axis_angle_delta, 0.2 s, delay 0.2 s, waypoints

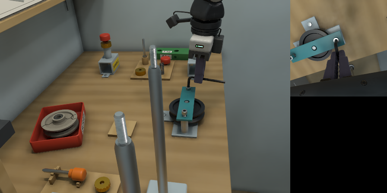R 729 55 92, 8 3 -100, 28 -96 0, 5. Base. Camera 458 613 421, 54 -66 -52, -80 -59 -8

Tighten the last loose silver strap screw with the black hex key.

position: -0.1 -0.1 1.2; rotation: 0.13 -0.05 -0.99 6.1; gripper: 0.0
base: 0.0 0.0 0.1
